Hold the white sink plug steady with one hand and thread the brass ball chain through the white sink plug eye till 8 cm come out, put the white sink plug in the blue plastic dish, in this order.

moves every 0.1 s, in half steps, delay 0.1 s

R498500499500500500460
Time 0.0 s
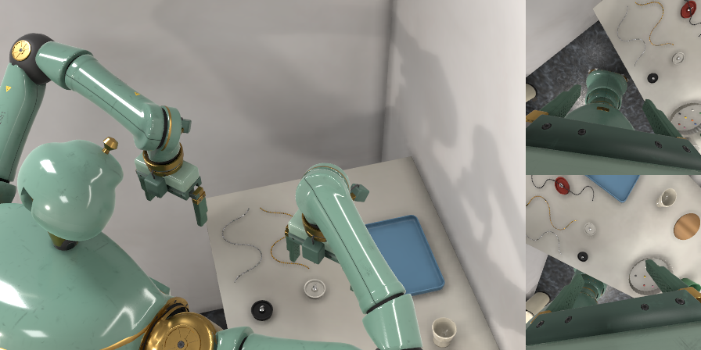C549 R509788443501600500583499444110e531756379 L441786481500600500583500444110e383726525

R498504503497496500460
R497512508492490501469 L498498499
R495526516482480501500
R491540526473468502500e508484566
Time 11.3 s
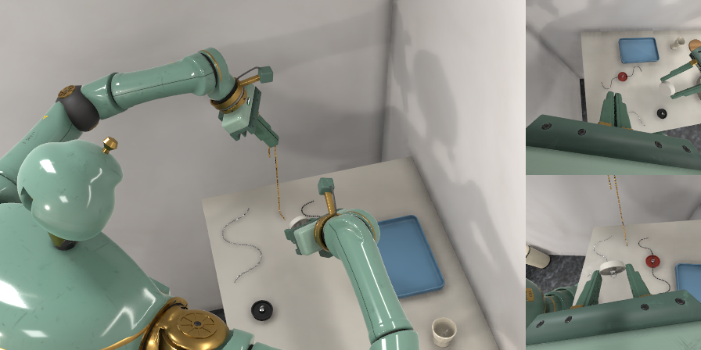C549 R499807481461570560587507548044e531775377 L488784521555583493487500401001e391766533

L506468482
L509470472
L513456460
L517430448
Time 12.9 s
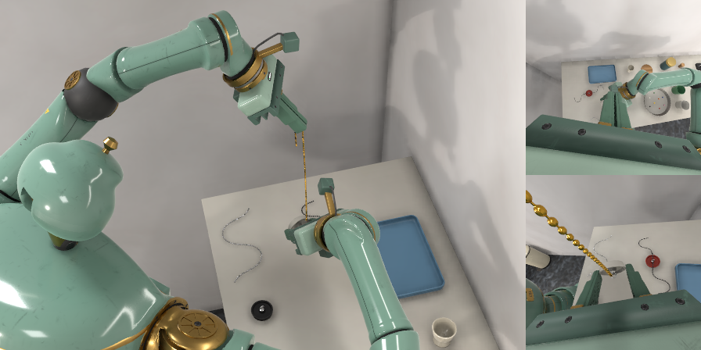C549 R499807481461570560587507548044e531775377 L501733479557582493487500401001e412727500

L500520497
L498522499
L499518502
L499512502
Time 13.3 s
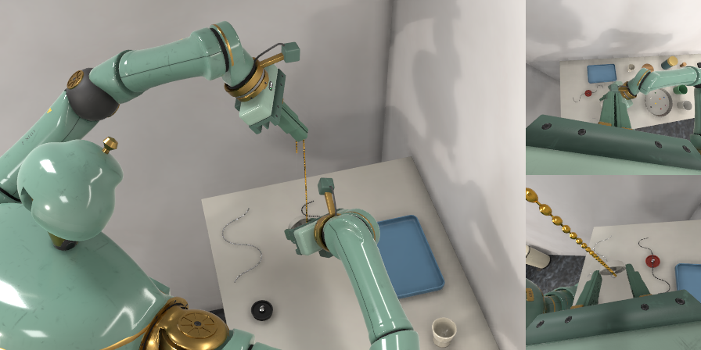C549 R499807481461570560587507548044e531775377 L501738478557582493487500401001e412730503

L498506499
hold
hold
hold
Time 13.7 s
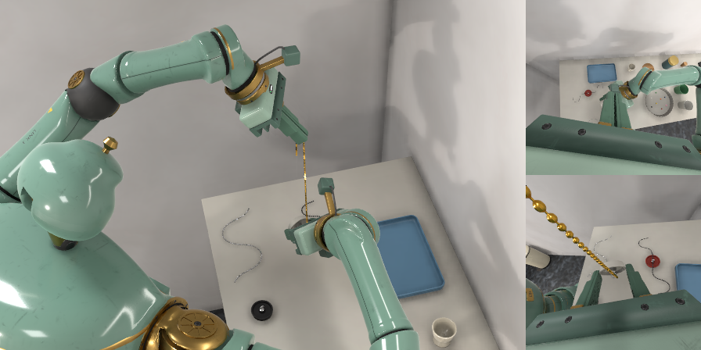C549 R499807481461570560587507548044e531775377 L501739478557582493487500401001e412731504

hold
hold
hold
hold
hold
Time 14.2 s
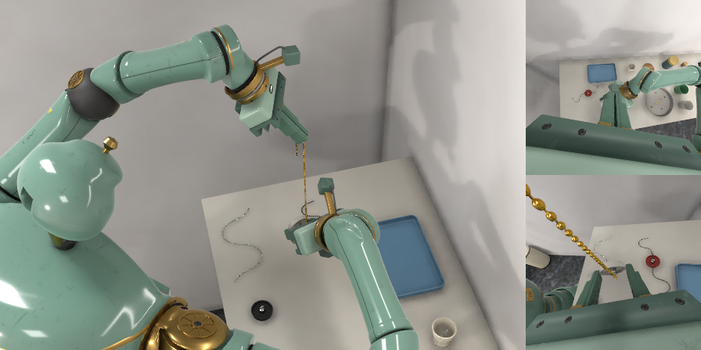C549 R499807481461570560587507548044e531775377 L501739478557582493487500401001e412731504

hold
hold
hold
hold
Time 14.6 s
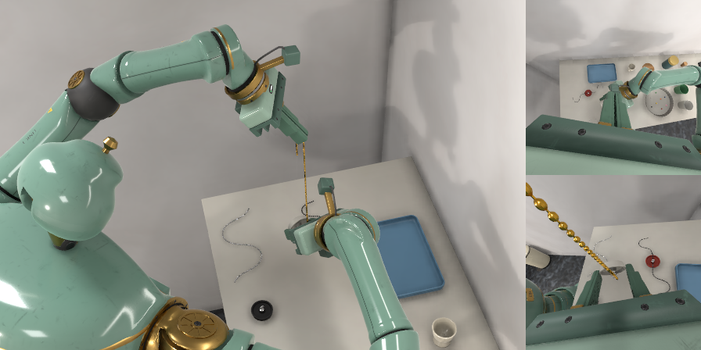C549 R499807481461570560587507548044e531775377 L501739478557582493487500401001e412731504

hold
hold
hold
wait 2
L497500500
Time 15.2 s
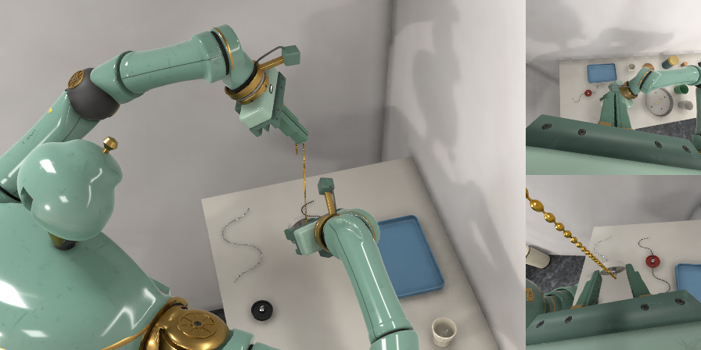C549 R499807481461570560587507548044e531775377 L501739478557582493487500401001e412731504

L493500502
L493500502
L493502502
L493502502
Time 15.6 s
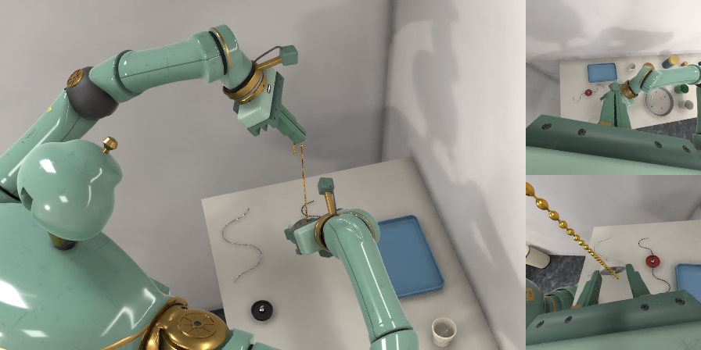C549 R499807481461570560587507548044e531775377 L500739479557582493487500401001e411731505

L493500502
L493500502
L494502501
hold
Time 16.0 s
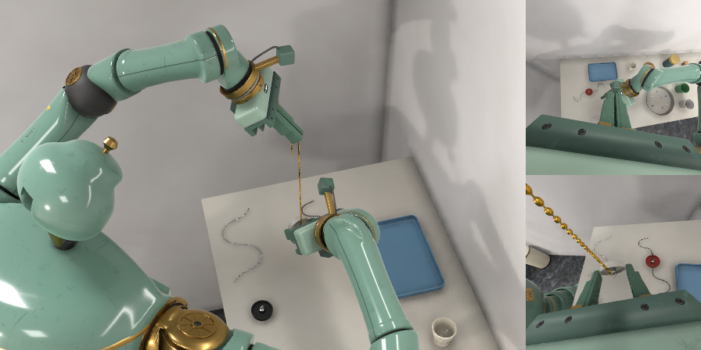C549 R499807481461570560587507548044e531775377 L499740480557582493487500401001e410731507

L497500500
hold
hold
hold
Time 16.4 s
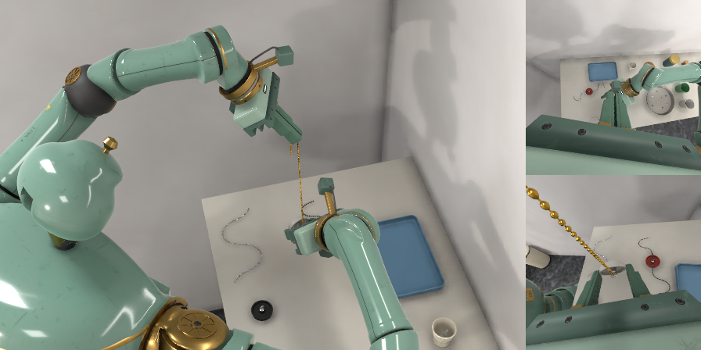C549 R499807481461570560587507548044e531775377 L499740480557582493487500401001e410731507

hold
L498498499
hold
hold
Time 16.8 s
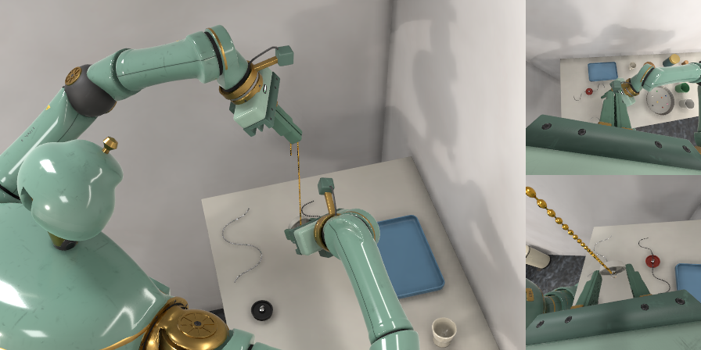C549 R499807481461570560587507548044e531775377 L499740480557582493487500401001e410731507

hold
hold
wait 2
L498502499
L498508499
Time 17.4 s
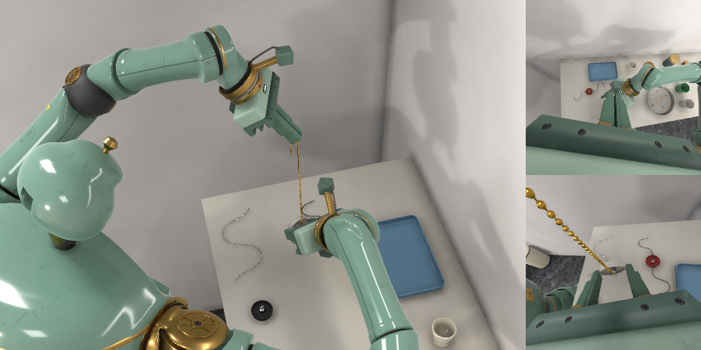C549 R499807481461570560587507548044e531775377 L499740480557582493487500401001e410731507

L498510499
L498512499
L498516499
L498520499
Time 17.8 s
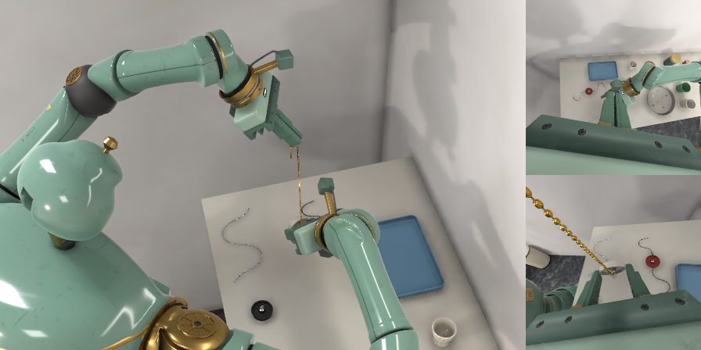C549 R499807481461570560587507548044e531775377 L499743480557582493487500401001e410733509

L498532499
L498546499
L498560499
L498570499
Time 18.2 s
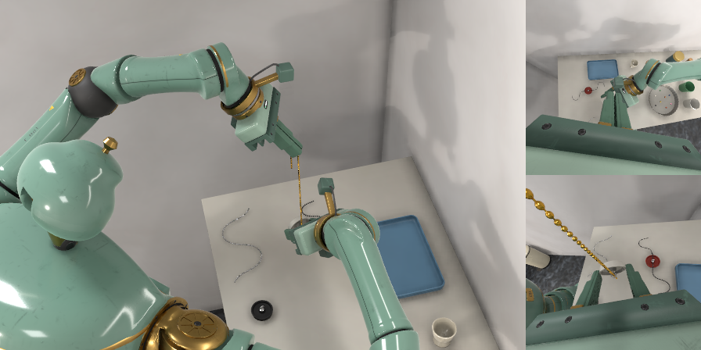C549 R499807481461570560587507548044e531775377 L499751480557582493487500401001e409739513

L500578500
L500580500
L498576499
L497566500
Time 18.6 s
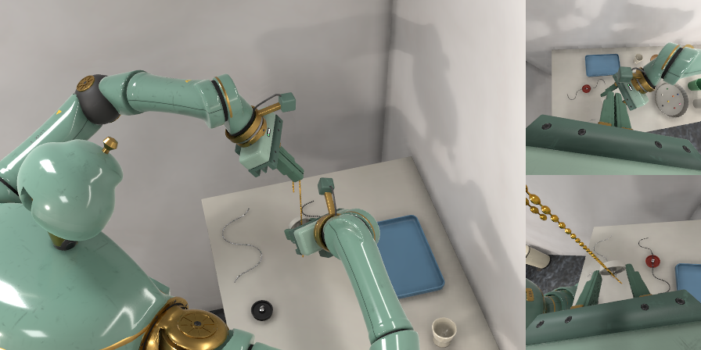C549 R499807481461570560587507548044e531775377 L499769480557582493487500401001e409750518

L497548500
L498532499
L498516499
hold
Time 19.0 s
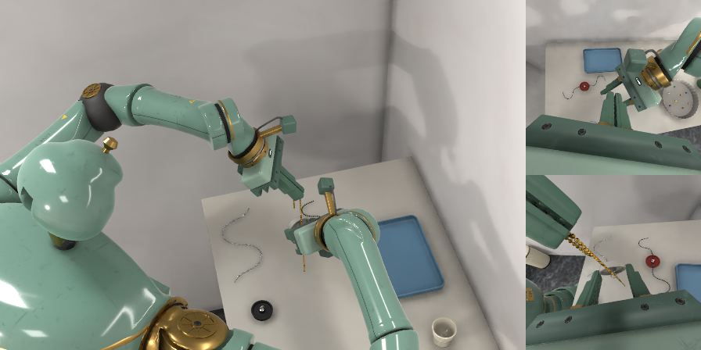C549 R499807481461570560587507548044e531775377 L499779480557582493487500401001e408755520

hold
hold
hold
hold
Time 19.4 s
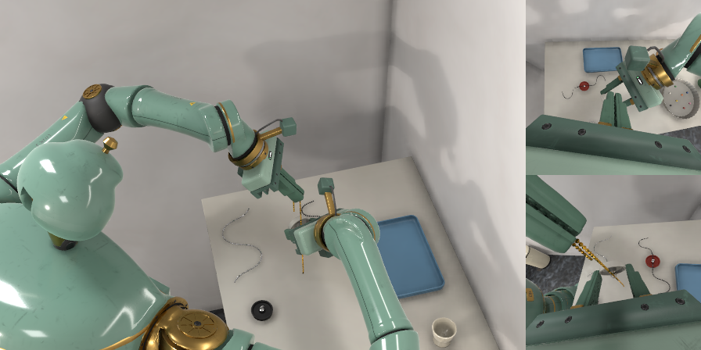C549 R499807481461570560587507548044e531775377 L499779480557582493487500401001e408755520

hold
hold
hold
hold
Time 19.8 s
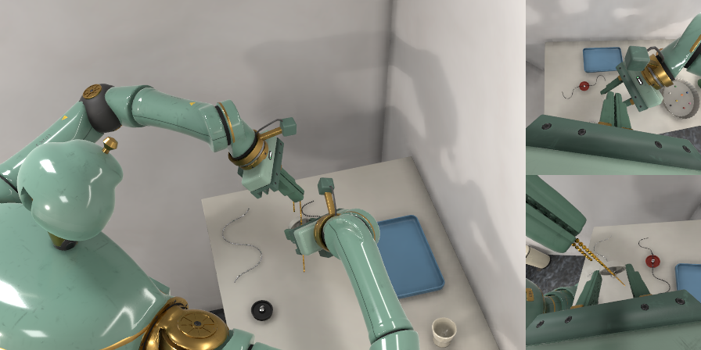C549 R499807481461570560587507548044e531775377 L499779480557582493487500401001e408755520

hold
hold
R503496500492500494500 L489504514
R507494500483500490500 L477512530
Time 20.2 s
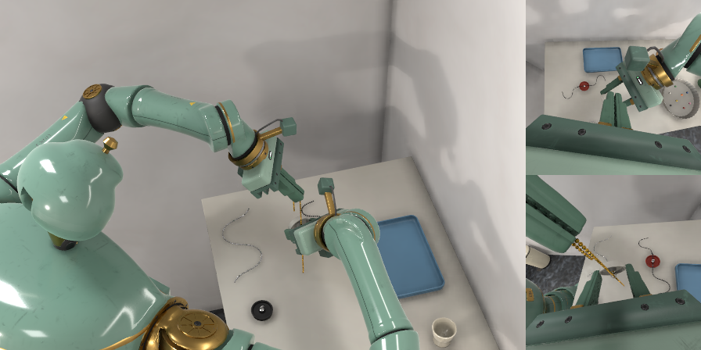C549 R499807481462571559587507548044e531775378 L498779480557582493487500401001e407755521

R512492501474500485500 L466526549
R514488501466500482500 L461538558
R517486500463500480500 L469556552
R517486500461498478500 L481570538
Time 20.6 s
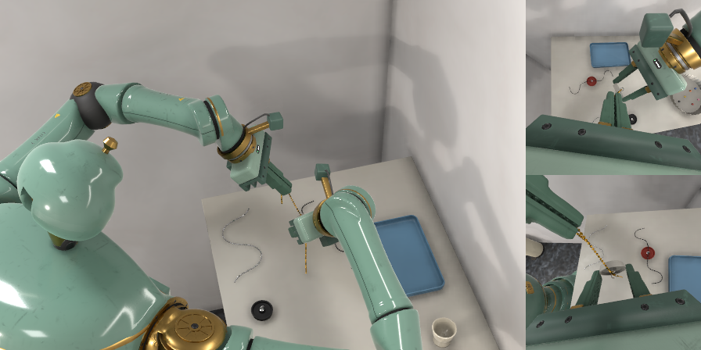C549 R503805481471586542588507547044e534772391 L491786491557582493487500401001e398763529

R517486500463498480500 L500576520
R517486500467500480500 L512574507
R513490500476500485500 L514556498
R507494498484500491500 L510534497
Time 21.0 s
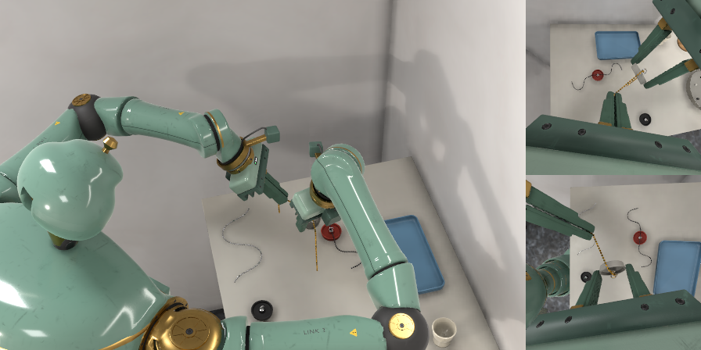C549 R507802481484597518589506545044e533765405 L492803495557582492487500401001e397773530

R501496498492500494500 L504514498
hold
hold
hold
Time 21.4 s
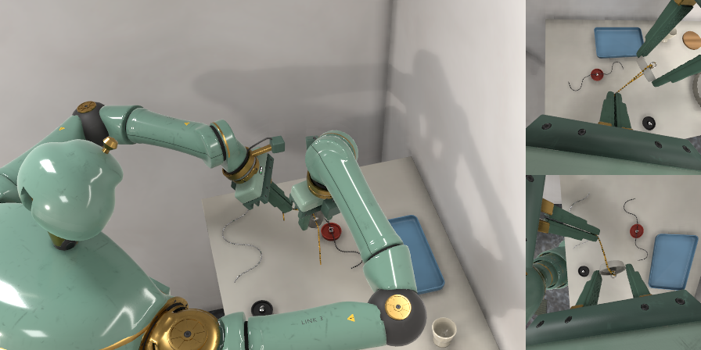C549 R507801481487598513589505545044e533764407 L493806495557582493487500401001e398775529

L498498499500502500523
hold
hold
hold
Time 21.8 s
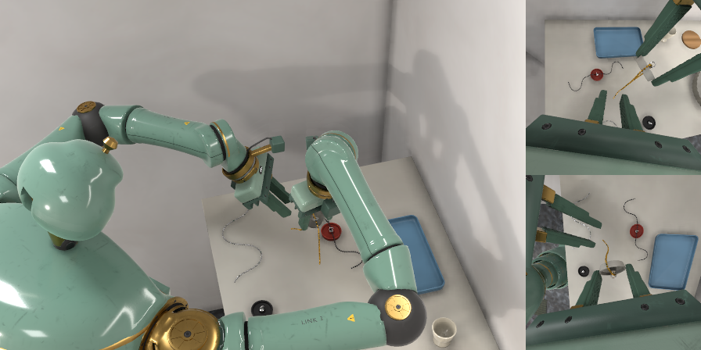C549 R507801481487598513589505545044e533764407 L493805495557582492486500401024e398775529

R504498501500496500500 L494496498
R514498505498490499500 L483492500
R526500512496476495500 L465482504
R546502522493458490500 L440470507
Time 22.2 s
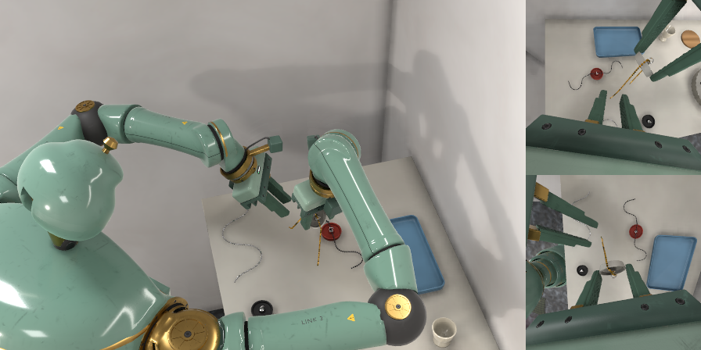C549 R510801482487599511586505551044e533764409 L490804495557582492486500401024e394774531

R566500529491446486500 L428464509
R579500534490434483500 L430466507
R586502539490430477500 L444472505
R592502541492428471500 L460480503
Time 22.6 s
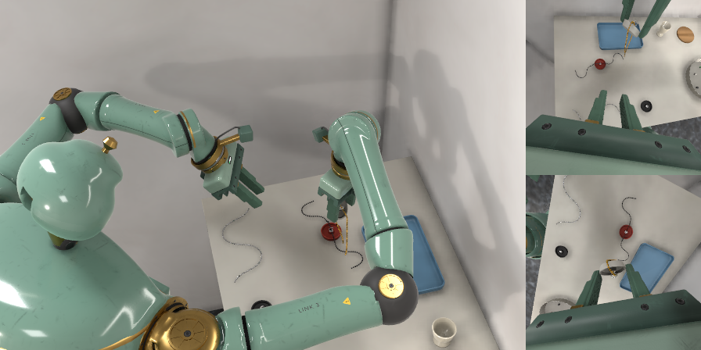C549 R525802489495600499556504583044e530764422 L476797497557582492487500401024e383769537

R587502540494432465500 L479490502
R585504536496436462500
R575516526497444460500 L497498500
R562538507501454458500 L498498499
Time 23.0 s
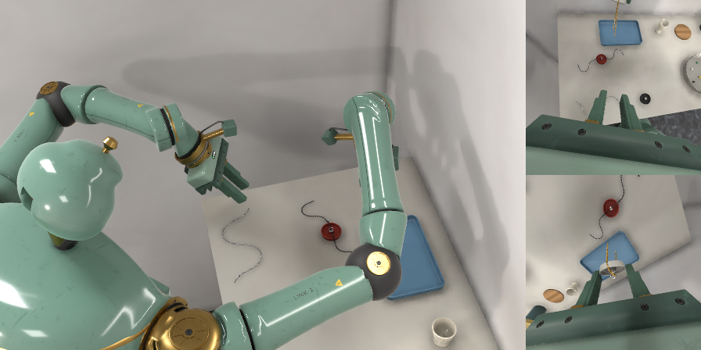C549 R544803497520598496509502600044e526771431 L472795497557582492486500401024e381768538

R544556485504468458500
R526568465506482462500
R514576455506490465500
R508580453507494468500
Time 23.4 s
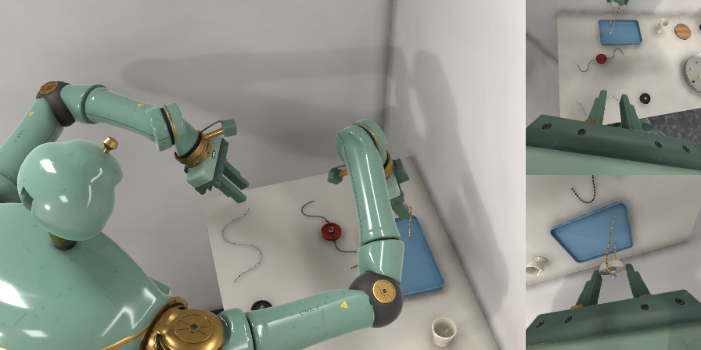C549 R552817493548588505488501599044e529785418 L472795497557582492486500401024e381768538

R506576455506494469500
R507570458504494471500
R505560466504496478500
R504552475502498487500
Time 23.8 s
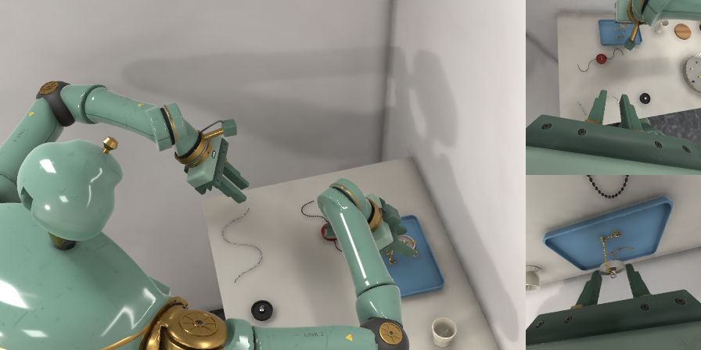C549 R554833484566574511484500599044e529794406 L472795497557582492486500401024e381768538

R502540484502498494500
R502524491
R501512496
R500504497
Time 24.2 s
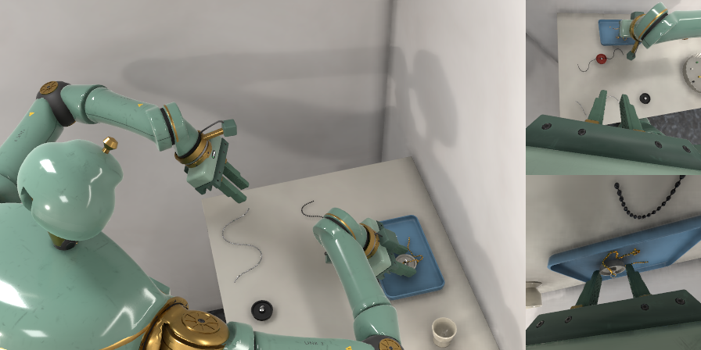C549 R554841481569571513482500598044e528796403 L472795497557582492486500401024e381768538

hold
hold
R500500500500502500516
hold
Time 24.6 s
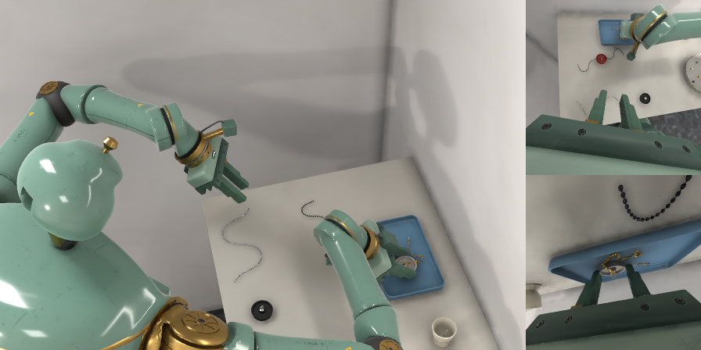C549 R554841480569571512483500599045e528796403 L472795497557582492486500401024e381768538

hold
hold
R498496499
R498488499
R498476499
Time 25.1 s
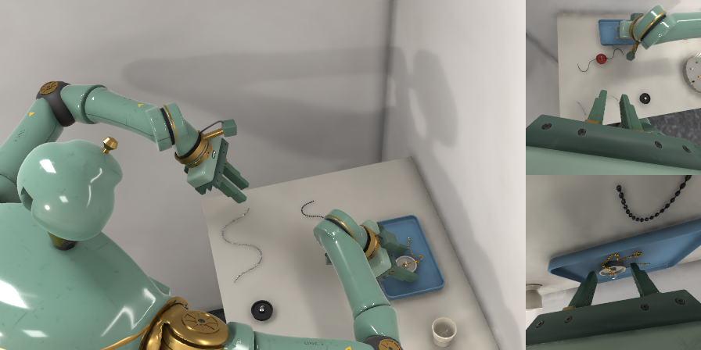C549 R554841480569571512483500599060e528796403 L472795497557582492486500401024e381768538

R492456497
R485438496
R476432495498498499500
R469432494
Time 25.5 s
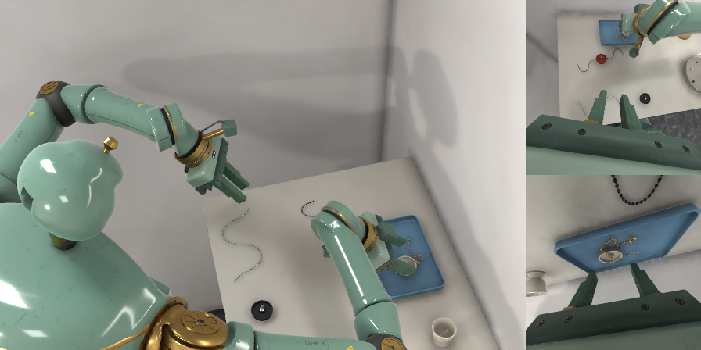C549 R552830480569571513483500598060e530792403 L472795497557582492486500401024e381768538

R470438493
R475446494
R481460496
R487476498
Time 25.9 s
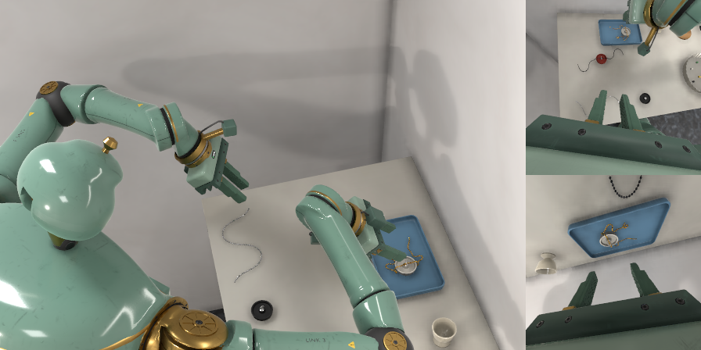C549 R546817479569571513482500598060e531788405 L472795497557582492486500401024e381768538

R494488498
hold
R500498500
hold
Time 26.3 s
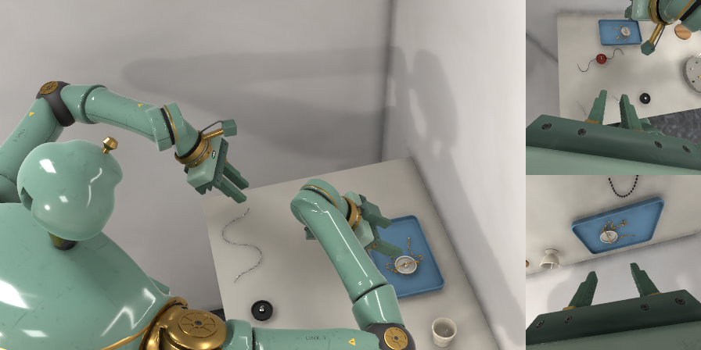C549 R545815479569571512482500598060e531787405 L472795497557582492486500401024e381768538

hold
hold
hold
hold
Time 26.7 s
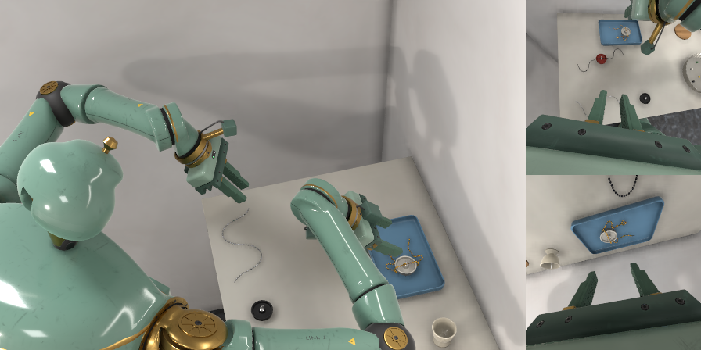C549 R545815479569571512482500598060e531787405 L472795497557582492486500401024e381768538

hold
hold
hold
hold
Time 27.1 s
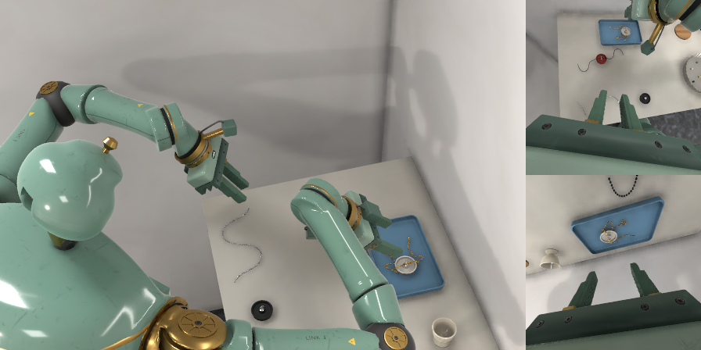C549 R545815479569571512482500598060e531787405 L472795497557582492486500401024e381768538

done
